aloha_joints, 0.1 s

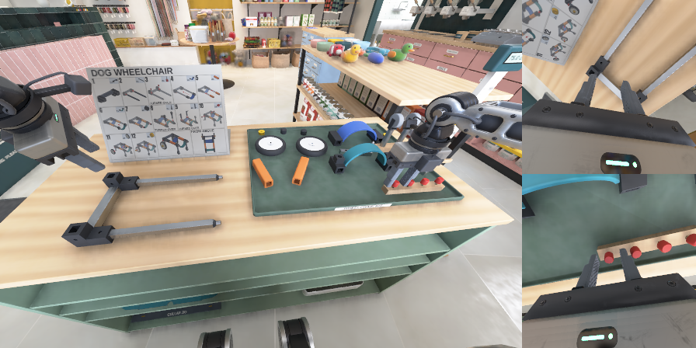R joints 92 75 -97 93 -90 84 20, 425 -432 46, 0 0 -100, -3 -100 0, 38. L joints 114 69 -102 113 -94 80 -21, 466 310 173, 39 0 -92, -83 -42 -35, 44. Torso joints 280. Base. Head -7 43. Camera 122 -10 408, 72 -9 -69, -12 -99 0
[1.982, 1.209, -1.775, 1.976, -1.645, 1.389, -0.362, 0.40, 1.601, 1.304, -1.701, 1.627, -1.568, 1.471, 0.351, 0.35, 0.280, 0.000, 0.000, 0.000, -0.120, 0.757]

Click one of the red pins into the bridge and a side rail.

[1.982, 1.209, -1.775, 1.976, -1.645, 1.389, -0.362, 0.40, 1.601, 1.304, -1.701, 1.627, -1.568, 1.471, 0.352, 0.00, 0.280, 0.000, 0.000, 0.000, -0.120, 0.757]
